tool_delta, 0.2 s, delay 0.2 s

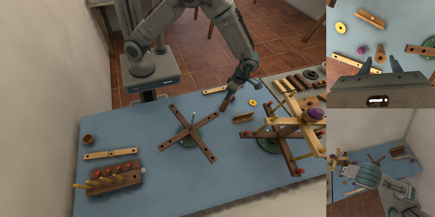R 337 646 486, 0 100 -1, -72 -1 -69, 52. Base. Camera 799, -4 84 54, 100 5 0

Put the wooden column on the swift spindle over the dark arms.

R498500538 B500500500
